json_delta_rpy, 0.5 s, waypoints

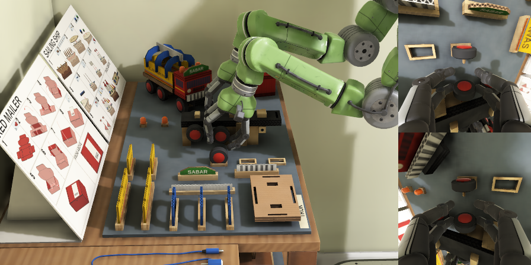R 550 -79 55, 36 11 -93, -93 1 -36, 35, tips 18 -26 146, 18 25 146, -18 29 147, -18 -28 147. L 553 72 55, 36 -12 -93, 93 -1 36, 36, tips 18 26 146, 18 -26 147, -18 -28 147, -18 28 147. Base. Camera 577 1554 833, 2 -89 -46, -100 -1 -3

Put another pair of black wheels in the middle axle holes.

{"right": {"position": {"x": 0.2, "y": 3.0, "z": 0.6}, "thumb": {"thumb_x": 0.0, "thumb_y": -0.3, "thumb_z": -0.3}, "index": {"index_x": 0.0, "index_y": 0.3, "index_z": 0.1}, "middle": {"middle_x": 0.0, "middle_y": -19.2, "middle_z": -5.0}, "ring": {"ring_x": 0.0, "ring_y": 19.0, "ring_z": -5.0}}, "left": {"position": {"x": -0.1, "y": -3.9, "z": 0.0}, "grip": 0.29, "thumb": {"thumb_x": 0.0, "thumb_y": 0.4, "thumb_z": 0.1}, "index": {"index_x": 0.0, "index_y": -0.3, "index_z": 0.1}, "middle": {"middle_x": 0.0, "middle_y": 17.0, "middle_z": -5.0}, "ring": {"ring_x": 0.0, "ring_y": -17.1, "ring_z": -5.0}}, "base": {"forward": -0.1, "left": 0.1, "turn_left": 0.0}}
